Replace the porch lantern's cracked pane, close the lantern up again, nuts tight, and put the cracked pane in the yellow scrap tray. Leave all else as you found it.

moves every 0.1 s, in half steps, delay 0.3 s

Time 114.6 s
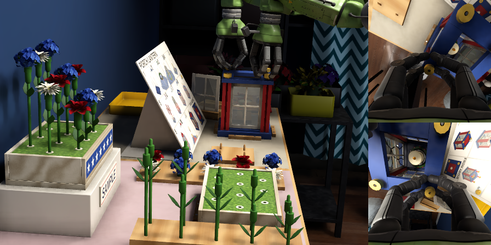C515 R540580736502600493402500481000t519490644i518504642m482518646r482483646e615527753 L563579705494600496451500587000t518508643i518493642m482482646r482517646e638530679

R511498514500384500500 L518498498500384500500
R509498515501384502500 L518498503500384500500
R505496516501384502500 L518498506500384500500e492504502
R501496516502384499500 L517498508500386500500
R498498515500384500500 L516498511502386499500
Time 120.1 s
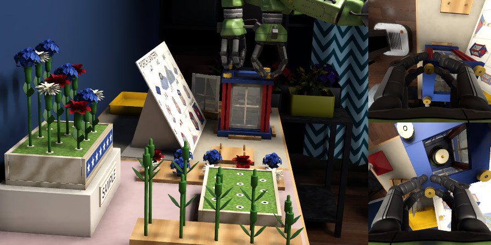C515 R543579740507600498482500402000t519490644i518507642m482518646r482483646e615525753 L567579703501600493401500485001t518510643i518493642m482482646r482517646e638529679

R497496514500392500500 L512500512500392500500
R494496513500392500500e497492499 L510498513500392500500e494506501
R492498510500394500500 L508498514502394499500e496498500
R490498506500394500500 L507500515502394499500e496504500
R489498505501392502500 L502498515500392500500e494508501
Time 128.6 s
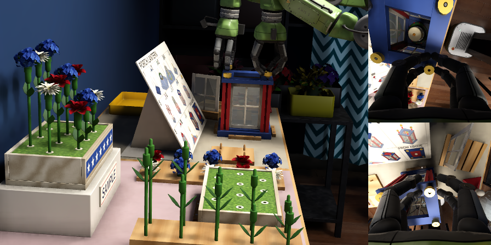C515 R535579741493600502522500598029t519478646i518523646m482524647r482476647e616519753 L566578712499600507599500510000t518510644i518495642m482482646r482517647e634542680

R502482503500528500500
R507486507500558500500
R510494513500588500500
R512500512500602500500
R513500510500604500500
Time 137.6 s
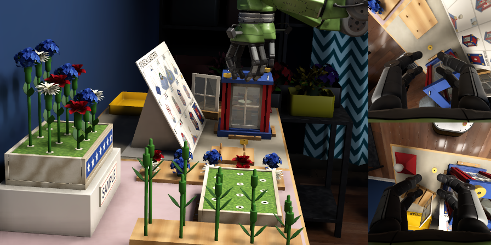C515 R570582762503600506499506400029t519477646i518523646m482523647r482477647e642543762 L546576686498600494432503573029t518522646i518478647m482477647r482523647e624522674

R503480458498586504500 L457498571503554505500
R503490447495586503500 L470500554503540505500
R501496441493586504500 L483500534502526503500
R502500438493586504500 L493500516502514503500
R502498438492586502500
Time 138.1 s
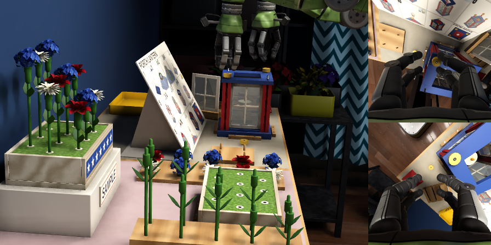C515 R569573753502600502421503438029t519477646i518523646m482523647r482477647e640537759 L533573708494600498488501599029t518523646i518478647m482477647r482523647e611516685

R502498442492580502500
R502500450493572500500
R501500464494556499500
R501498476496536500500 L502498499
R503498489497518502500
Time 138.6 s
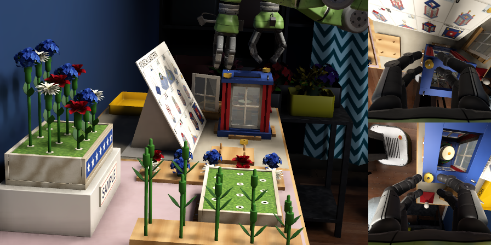C515 R569573738499600496400499502029t519477646i518523646m482523647r482477647e640540755 L532574710493600500494500600029t518523646i518478647m482477647r482523647e610516686

R502498496498506501500
hold
hold
hold
R503512501 L503514498
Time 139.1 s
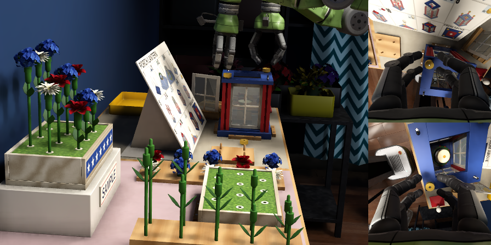C515 R568574733498600493403500526029t519477646i518523646m482523647r482477647e639541754 L532574710493600500494500600029t518523646i518478647m482477647r482523647e610516686

R503528501e501514502 L503528498
R503532501e504510502 L504530500
R502526499t500503500i500498500m500497500r500503500e501512502 L503522501500500500500t500498500i500503500m500503500r500497500e498504501
R502512499t500505500i500496500m500495500r500505500 L504514500t500495500i500505500m500505500r500495500e496502500
R503502501i500495500m500495500r500505500e496502500 Li500505500m500505500r500495500e496504500
Rt500505500i500496500m500495500r500505500e497498499 Lt500495500i500505500m500505500r500494500
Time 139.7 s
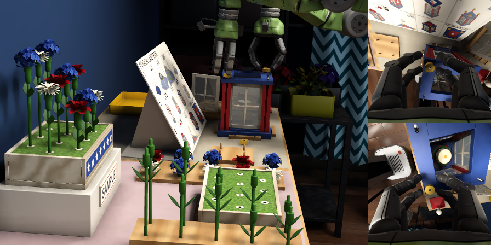C515 R568578733498600493403500526029t519477646i518523646m482523647r482477647e640543754 L532578709493600500494500600029t518523646i518478647m482477647r482523647e610518686

Ri500495500m500496500r500505500 Lt500499500i500502499m500503499r500497499
Rt500502499i500496499m500495498r500505498 Lt500497498i500506497m500507497r500492497
Rt500504498i500492497m500490496r500510496 Lt500494497i500511495m500513495r500487494
Rt500508497i500488495m500485494r500515494 Lt500492497i500512495m500515494r500484494
R503498501500494500500t500507497i500490496m500485494 L502498499500494500500m500514495r500485494
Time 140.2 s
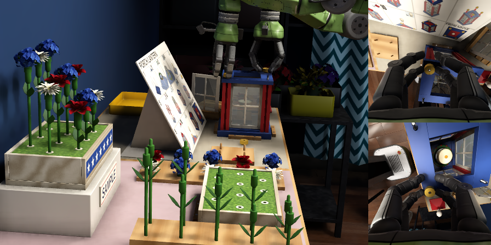C515 R568580733498600493403500526017t519484646i518517646m482519647r482481647e640545754 L532580709493600500494500600017t518517646i518483647m482481647r482519647e610519686

R507498500500468500500i500494497 L504496495500468500500t500498499i500504499
R511498498500438500500t500501499i500499499e503478501 L505496490500438500500i500501500e496504500
R514498501500424500500 L507496489500424500500
R515498502500420500500 L508498490500422500500
R514498503500420500500 L511498491500420500500
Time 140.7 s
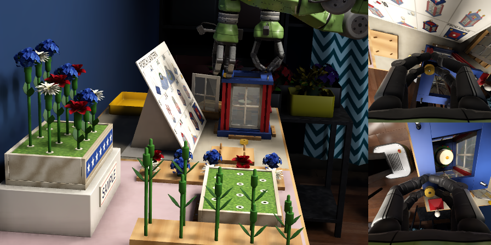C515 R569580733499600493401500516000t519491643i518506642m482517646r482482646e640544754 L532580709493600499484500599000t518509643i518495641m482483646r482518646e610520686

R512498504500426500500m500486495 L511496491500426500500
R509498504500454500500t500497501i500503501m500491496r500509496 L509498495500454500500t500503501i500496502m500509497r500491497
Rt500490503i500511504m500499499r500501499 L504498500500482500500t500508503i500488504m500501499r500499499
R503498501500498500500t500487503i500516504m500504500r500495500 L503496501t500512503i500483504m500495500r500505500
R502498499t500489503i500514504m500505501r500494501 Lt500510502i500486503m500495500r500506500
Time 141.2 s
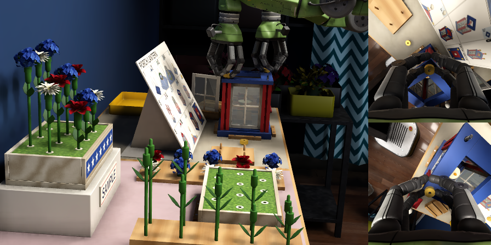C515 R572580734504600494415500447000t519491643i518506642m482517646r482483646e642538754 L534580706496600495423500564000t518510643i518495642m482483646r482517646e610522686

Rt500494501m500505501r500494501 Lt500506501m500495501r500506501
Rm500503501r500497501 Li500496501m500497501r500503501
Rt500503500i500497500m500497500r500503500 Lt500498500i500502500m500502500r500498500
Rt500505500i500495500m500494500r500506500 Lt500495500i500504500m500506500r500495500
R502496499501500502500i500495500 Lr500495500
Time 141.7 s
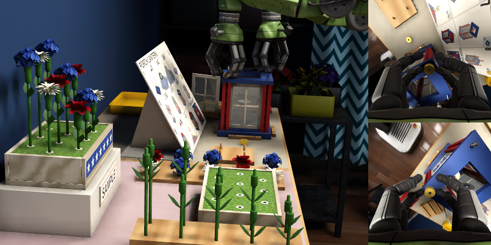C515 R572580734505600494419500441028t519478647i518522647m482522647r482477647e642538754 L534580706496600495418500558027t518522646i518479646m482478646r482523646e610522686

Rt500505500i500495500m500494500r500506500 Lt500496500i500504500m500505500r500495500
Rt500502499i500496498m500495498r500505498 Lt500496500i500504500m500501499r500495500
Rt500505498i500492497m500490496r500510496 Lt500498499i500504499m500506498r500496498
R504500500500492500500t500508497i500488495m500485494r500515494 L504500500500492500500t500495498i500508497m500511496r500491496
R508498505500452500500t500507497r500515494 L510500496500454500500t500493497i500512495m500516494r500486494
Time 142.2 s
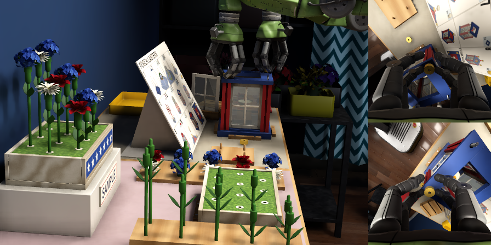C515 R572580734504600495419500441016t519484646i518516646m482518647r482481647e642538754 L534580706496600495418500558017t518517646i518483646m482481647r482518647e610522686

R511498510500410500500m500486494 L516498495500410500500
R511498514500390500500 L518498496500390500500
R509496515500386500500 L519496500500386500500i500501499
R505498516500384500500 L518496503500386500500
R501498516500384500500 L518498506500384500500
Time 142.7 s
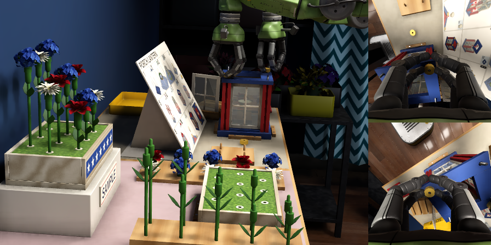C515 R573580735506600497453500412000t519491643i518505642m482517646r482482646e643536754 L536580705499600494401500517000t518509644i518494642m482483646r482517646e610523686

R498496515500386500500 L515498509500384500500
R495496515501386502500 L515496512500386500500i500501500
R491498512501384502500m500486495 L511496514500386500500
R489498509500384500500e497490499 L507498515500386500500
R487496506500386500500e494496499 L503498517500386500500e496508500
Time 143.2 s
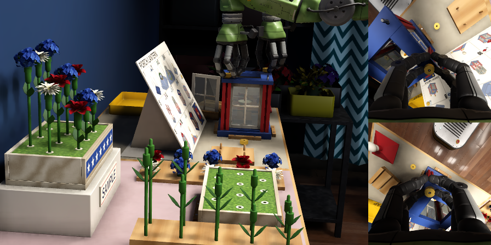C515 R573580740505600504563500422000t519491643i518505642m482517646r482482646e644528755 L540580707506600496446500416000t518509643i518494641m482483646r482517646e610528686

R486496504500386500500 L501496516500384500500
R486498499500386500500e497502499 L497498514500386500500e496498500
R488498496498386501500 L494498513501386502500
R489496493498384501500e497504499 L492498510501384502500e497504499
R489498490500384500500 L488496507500384500500
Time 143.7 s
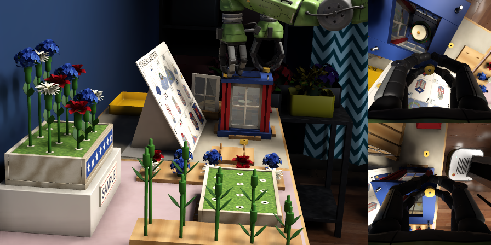C515 R569580742500600507600499508000t519491643i518505642m482517646r482482646e644526755 L540580712507600502539500408000t518509643i518494642m482483646r482517646e609531686

R492498486501386502500 L486498504500386500500
R496496486499394503500i500499500 L487498501501394502500
R499496491498432501500t500497501i500504501m500491496r500509496 L494498499501432502500t500503501i500496502m500509497r500491497
R501498497500476500500t500491503i500512504m500499499r500501499 L499498498501474502500t500509502i500489503m500500499r500499499
R502498499500496500500t500487503i500517504m500505500r500496500 L502498499t500513503i500484505m500494501r500505501
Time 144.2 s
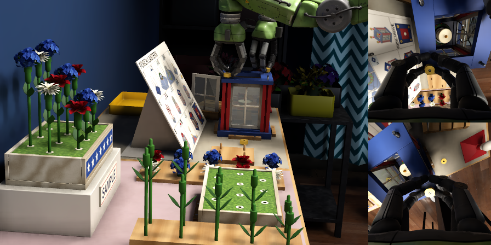C515 R565580739493600502533500594000t519491643i518505642m482517646r482482646e645526755 L536580714501600507600500498000t518509643i518494642m482484646r482518646e608533686

Rm500506500r500495500 Li500486503m500493500
Rt500494501m500505500r500495500 L504498500m500494501r500504501
Rr500497501 Lm500497500
Rm500501500r500499500 Lt500501500r500501500
Re492526498 Le492504502
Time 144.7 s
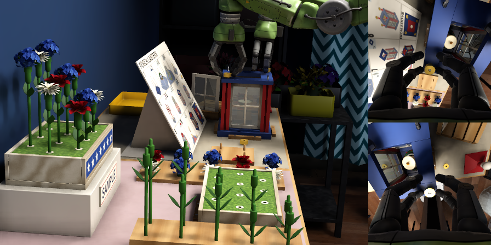C515 R565580739493600501522500598026t519478646i518521646m482522646r482478646e645525755 L536580714499600507600500509026t518522646i518479646m482478646r482522647e609533686

Lm500501500
hold
R504494500500506500500 L504494500500506500500
R506488501500516500500 L507486500500516500500
R506486506500544500500 L509486499500544500500
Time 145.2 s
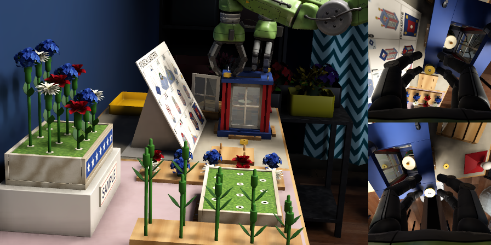C515 R565580739493600501522500598029t519477646i518522646m482524646r482477646e644529755 L536580714499600507600500509030t518523646i518477646m482477646r482523647e609534686

R509492511500584500500 L515492498499584498500
R513498513500610500500 L517496494499608498500
R515498512502616499500 L516498492500616500500
R515498509502616499500 L516500488500618500500
R517498504500618500500 L515498486500618500500
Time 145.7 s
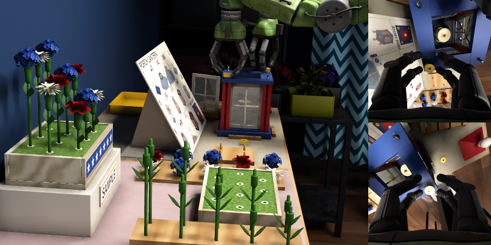C515 R566578740495600504563500578029t519477646i518522646m482524646r482477646e644529755 L538578714503600506594500465030t518523646i518477646m482477646r482523647e608532686

R519500500500618500500 L509498485500618500500e500488500
R520500497500616500500 L506498482500618500500e498486501
R517500494500616500500e494504499 L503498482498618501500e497486502
R515498491500618500500e494492499 L498498482498618501500e498494501
R513498487500618500500 L496498486500618500500
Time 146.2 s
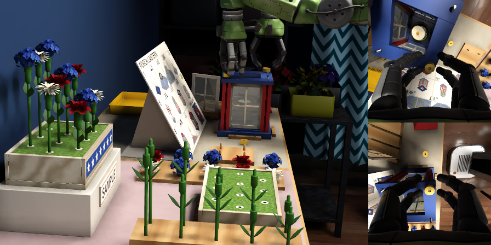C515 R571578742502600506595500469029t519477646i518522646m482524646r482477646e643534755 L541578710507600500500500400030t518523646i518477646m482477646r482523647e609529686

R512500485500618500500 L493498488500618500500
R507498484499618498500 L489498490498618501500
R504498483499618498500 L489498493498618501500
R501498483500618500500 L486498497500618500500
R498498485500616500500 L486498499500618500500
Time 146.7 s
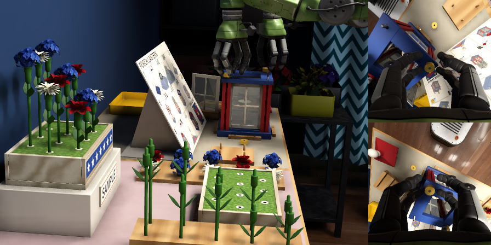C515 R574578738507600501515500401029t519477646i518522646m482524646r482477646e642537754 L538578706503600494411500454030t518523646i518477646m482477646r482523647e610526686

R494498487500616500500 L487496501500618500500
R491498489500618500500 L490498506500618500500
R489500490500618500500 L490498511501618502500
R487498494498618501500 L493500511501618502500
R489502497498606501500 L496502512498606501500e500470500
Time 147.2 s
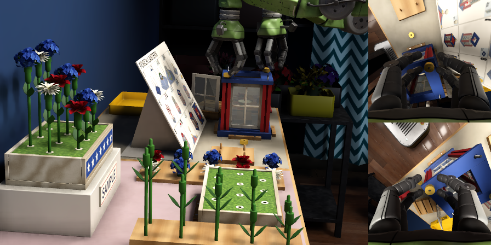C515 R572578734504600495419500442029t519477646i518522646m482524646r482477646e641542754 L534578706497600495419500559030t518523646i518477646m482477646r482523647e610522686

R490510499500586500500 L497508511498586501500e498472501
R496510500500558500500t500504500i500496500m500496500r500504500 L501510509501556502500t500495500i500504500m500505500r500495500
R500506500500526500500 L504506502503524501500
Rt500505500m500496500r500504500e514466503 L502498499500506500500t500495500i500504500r500495500
R503498501501500502500t500504500i500496500m500496500r500504500 Lt500496500i500504500m500499500r500495500
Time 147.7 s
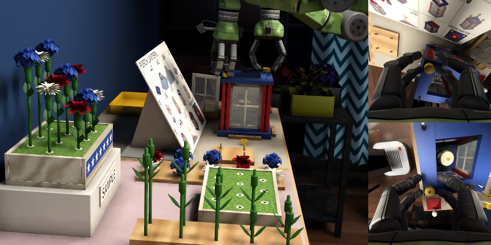C515 R569580733499600493402500520029t519477646i518522646m482524646r482477646e639546754 L532580710494600499489500599029t518523646i518477646m482477646r482523647e610518686

Rt500504500i500496500m500496500r500504500 Li500504500m500499500
Rm500496500r500504500 Lt500498499i500503499m500505498r500495498
R507498500500474500500t500501499i500498499m500497499r500503499 L504498495500474500500t500496498i500507497m500511497r500490496
R513498499500428500500t500504498i500494498m500492497r500508497 L507498489501428502500t500493497i500510496m500515495r500487494
R517498501500396500500t500507497i500490496m500487495r500513495 L509498485501396502500r500487495
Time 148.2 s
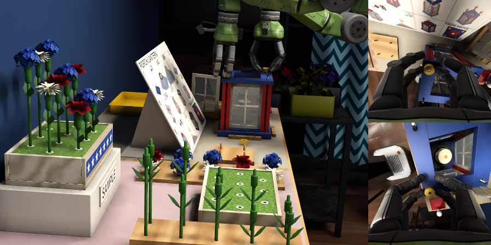C515 R568580733498600493404500526016t519484646i518516646m482519647r482481647e639548754 L532580710493600500495500600016t518516646i518483646m482480647r482518647e610518686

R518498503500386500500 L512498485500384500500
R519498507500384500500 L514496489500384500500
R516498511500384500500 L518496491500384500500
R513498513500384500500 L520498495500384500500
R511498514500384500500 L520498497500384500500
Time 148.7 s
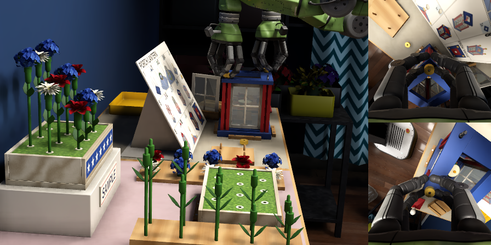C515 R572580734504600494419500442000t519491643i518507642m482518646r482483646e641542754 L534580706496600495419500559000t518509643i518493642m482482646r482517646e610522686

R507498515500384500500 L520498502500384500500
R503498517500384500500 L519498505500384500500
R501498516500384500500 L517498508502386499500
R497498514501384502500 L515498512502386499500
R494498513501384502500 L513496513500384500500
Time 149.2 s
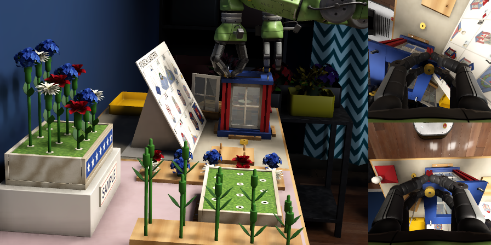C515 R574580738507600499502499400000t519492643i518506642m482517646r482482646e643536755 L538580706502600493406499466000t518509643i518493642m482483646r482517646e610525686

R490498511500386500500 L509496515500384500500
R488498507500386500500e500468500 L506498517500386500500
R489498505501384502500e500478500 L502498518500386500500e494504501
R487498501501384502500e500494500 L498498515500384500500e496500500
R487498498500384500500 L495496515501384502500
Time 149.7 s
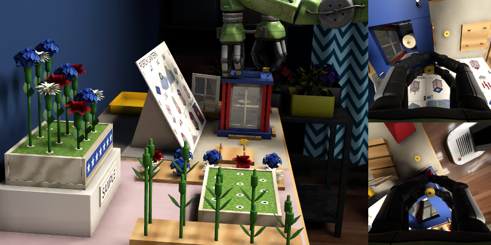C515 R571580741504600506589499455000t519491643i518506642m482517646r482482646e644530755 L541580709507600499485500401000t518509643i518493642m482483646r482517646e609529686

R487498494500386500500e497502499 L491498512501384502500e497504499
R489498490500384500500 L490498511501384502500
R491498489500384500500 L490496506500384500500
R494498487498386501500 L488498503500386500500
R497498488498410501500t500499500i500501500m500490496r500511496e496518500 L491498501501410502500t500502500i500499500m500510496r500488495e496502500
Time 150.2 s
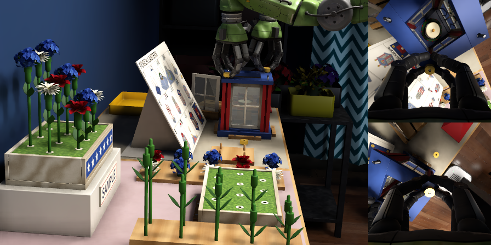C515 R567580741496600506575499566000t519492643i518506642m482517646r482482646e644527755 L539580714504600505586500449000t518509643i518493642m482483646r482518647e609531686

R501498494500456500500t500494501i500507502m500496498r500505498 L497496499501456502500t500507502i500493502m500504498r500495498
R502498499500488500500t500488503i500514504m500503500r500497500 Lt500512503i500486504m500496500r500503500
R503498501t500487503i500515504m500505501r500495501 L502498499500498500500t500512503i500485504m500495500r500506500
Rm500505501r500495500 Lm500494500e497512502
Lm500496501
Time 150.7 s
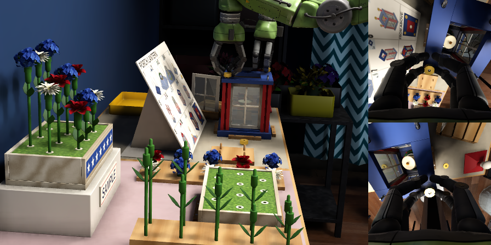C515 R565580739494600502522500598005t519488644i518510643m482518646r482482646e644528755 L536580714500600507600500509007t518513644i518490643m482482646r482518646e609532686

hold
L504498500
Lm500501500
R503494501500506500500 L504494500501506502500
R503488501501518502500 L504486500501518502500
R505486504501544502500 L509486499500544500500
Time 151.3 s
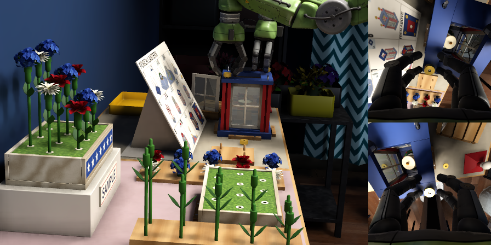C515 R565580739494600502522500598029t519477647i518522647m482523647r482477646e644528755 L536580714500600507600499510029t518523647i518477647m482476647r482523646e608533686

R509492511500582500500 L515492498500582500500
R510496513500608500500 L517496494500608500500
R513500510500616500500 L518498491500618500500
R517500508500618500500 L516498488500618500500
R518498506500618500500 L514498484499618498500
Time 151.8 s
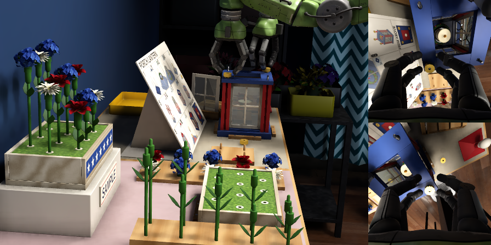C515 R566578740495600504563500578029t519477647i518522647m482523647r482477646e644529755 L538578714502600507594500465030t518523647i518477647m482477647r482523646e608532686

R519498500500618500500 L509498485498618501500e498484501
R520500497500618500500 L507498484498618501500e500486500
R517500494502618499500e492504498 L504500483499618498500e495486503
R515498491502616499500 L498498485500618500500e496482500
R513498487500616500500 L495498484500618500500
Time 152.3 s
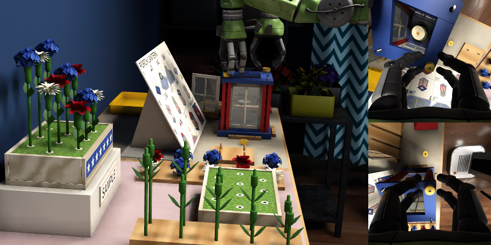C515 R570578742501600507598500479029t519477647i518523647m482523647r482477646e643533755 L541578710507600501511500401030t518523647i518477647m482477647r482523646e609528686

R512498485498618501500 L493498485500618500500
R509500485500618500500 L491498489500618500500
R504498483499618498500 L489498493498618501500
R499498484499616498500 L486498497498618501500
R498500485500616500500 L487498501500618500500
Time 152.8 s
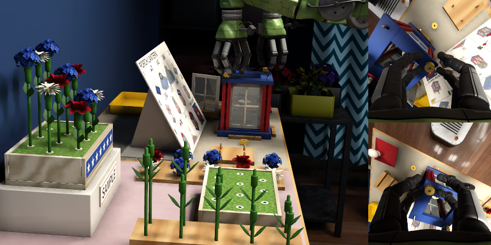C515 R574578738507600501515500401029t519477647i518523647m482523647r482476646e642538754 L538578706504600494411501454030t518523647i518477647m482477647r482523646e610524686

R494498487501618502500 L486498504500618500500
R493498488500618500500 L490498506501616502500
R489498490498618501500 L491496508501616502500
R487498494498618501500 L493498511500618500500e497480499
R489502497500606500500 L496504512500606500500
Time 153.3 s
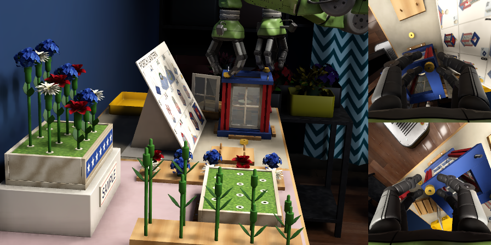C515 R572578735505600495426500433029t519477647i518523647m482523647r482476646e641540754 L534578706497600494413501550030t518523647i518477647m482477647r482523646e610521686

R490510499500586500500e494514499 L497510511500586500500e497504499
R493510500501558502500t500505500i500495500m500495500r500504500 L500510507501558502500t500495500i500505500m500505500r500495500
R498506501 L502504503501526502500
R503498501500506500500t500505500i500495500m500494500r500504500 Lt500495500i500505500m500505500
Rt500505500i500495500m500495500r500504500 Lt500496500i500505500m500502500r500495500
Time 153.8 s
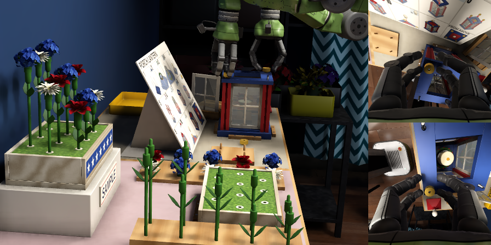C515 R569580733499600493402500520029t519477647i518522647m482523647r482477646e639545754 L532580709494600499488500599029t518523647i518477647m482477647r482523646e610519686

Rt500503500i500497500m500499500r500504500e512466504 Lt500498499i500503499m500504499r500498499
Rr500504500e514464503 Lt500496498i500507497m500509497r500493497
R507500500500474500500t500502499i500496499m500493498r500504499 L505498497500474500500t500493497i500510496m500514495r500489496
R513500499500428500500t500506498i500491497m500488496r500509497 L505498490500428500500i500510496m500514495r500488496
R517498501498396501500t500508497i500488495m500484494r500512495 L509498488500396500500i500506498
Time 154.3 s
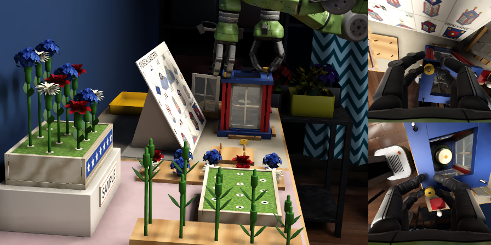C515 R568580733498600493404500526015t519485647i518516647m482519647r482481647e639546754 L532580710493600500495500600015t518516646i518484646m482481647r482518646e610520686

R519498505498386501500 L513498487500386500500
R517498508500384500500t500495502i500507503m500497500r500503501 L516498488500384500500
R515498509500384500500r500504501 L518498491500384500500
R513498513500384500500 L518498496500384500500
R509500515500384500500m500495499r500506499 L519498500500384500500
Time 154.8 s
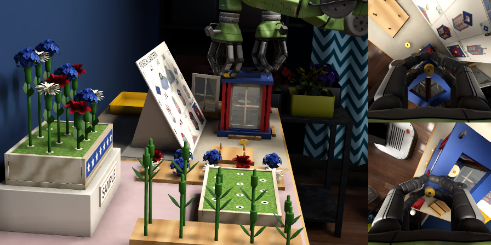C515 R572580734503600493413500451000t519491644i518505643m482517647r482482646e641542754 L533580707495600495426500567000t518509644i518494642m482483646r482517646e610522686

R508500516500384500500i500501500r500506498 L518498503500384500500
R503500517500384500500m500494498r500507498 L518498506500384500500
R498500515500384500500m500493498 L517498508502384499500
R495500515500384500500r500508497 L515498512502384499500
R494498513500384500500m500492498 L511498514500384500500
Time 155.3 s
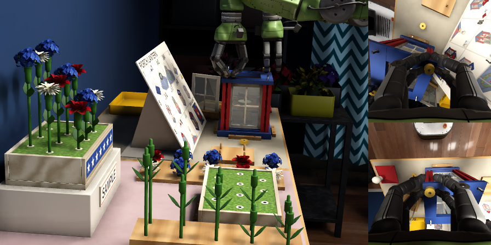C515 R574580738507600500513499401013t519485647i518515647m482518648r482482648e643533755 L538580706503600493410500456000t518509644i518494642m482483646r482517646e610526686

R490498511501384502500m500492497r500509497e503470501 L509498515500384500500
R488500507501384502500m500491497e502476499 L506498517500386500500
R487500506500384500500r500510497e497496499 L503498517500384500500e494506501
R487498501500386500500m500490497r500510496 L498498515501384502500
R486498497500386500500r500511496e497506499 L495498515503386501500e497504499
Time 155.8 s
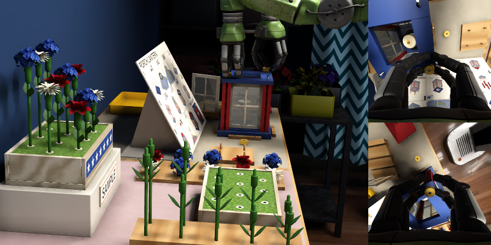C515 R571580741503600506589500455013t519485647i518515647m482518648r482482648e644528755 L541580709507600499486500401000t518509644i518494642m482483646r482517646e609529686

R487498494501384502500m500490496r500511496 L493498511503386501500
R490498492500384500500m500489496r500512496e498504501 L492498510500384500500e497504499
R491498489500384500500 L488498507500384500500
R494498487498386501500m500488496r500513495 L486498504500384500500
R498498489498410501500t500494500i500506500m500494496r500507496e498510501 L491498501501408502500t500501500i500499500m500510496r500489496e496502500
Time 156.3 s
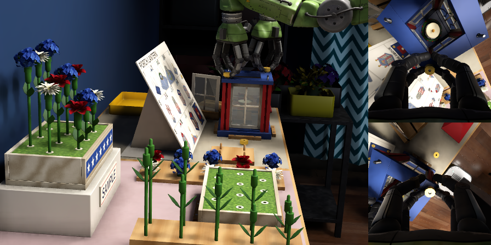C515 R567580741496600506582499558013t519485647i518515647m482518647r482482647e644527755 L539580713504600506580500440000t518509644i518494642m482483646r482518646e609532686

R501498494500456500500t500492500i500508500m500497497r500504496 L497498499501454502500t500506501i500493502m500504498r500496498
R502498499501488502500m500499497r500503496 Lt500511503i500486504m500496500r500503500
Rm500499498r500502497 L504498500t500512503i500484504m500494501r500505501
Ri500502500m500500498r500502498 Lm500494501r500505501
Rm500500499r500501499 Li500494501m500496500
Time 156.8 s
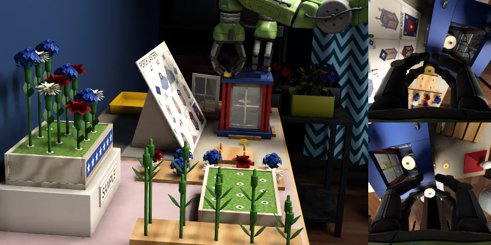C515 R565580739493600502522499597025t519479647i518520647m482518646r482482646e644528755 L536580714499600507600500510006t518513644i518491643m482483646r482518646e609533686

Rm500501500r500501500 Lr500501500
Rt500497500i500503500m500505501r500497500 L504494500500506500500
Rm500506502r500495501 L504486500500516500500
R503494501499506498500t500501500i500499500m500503502r500498501 L509486499500544500500
R504486502499516498500t500502500i500498500r500499502 L515492498500584500500
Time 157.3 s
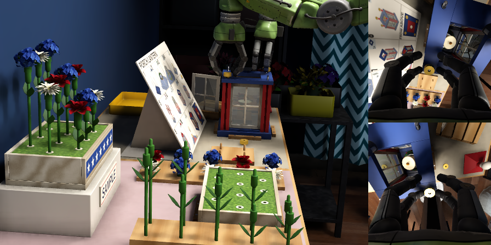C515 R565580739493600502522500597031t519476647i518523647m482520645r482480645e645528755 L536579714499600507600500508030t518523647i518477647m482477646r482523647e609533686

R506484506500544500500 L517496494500608500500
R508492509500582500500r500500501 L518498491498616501500
R512498512500608500500 L516498488498618501500
R513498510500616500500 L513498487499618498500
R517498508500618500500 L509498485499618498500
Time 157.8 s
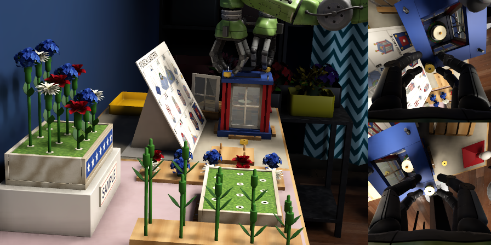C515 R566577740494600504554500584030t519477647i518523647m482523647r482477647e644529755 L539578713504600505578500437030t518523647i518477647m482477646r482523647e609530686

R519500505500618500500 L506498482500618500500
R519500500500618500500 L501498483500618500500
R518498496500618500500 L499498484500618500500
R517498494502618499500 L496498486500618500500
R516500492502616499500 L493500485498618501500
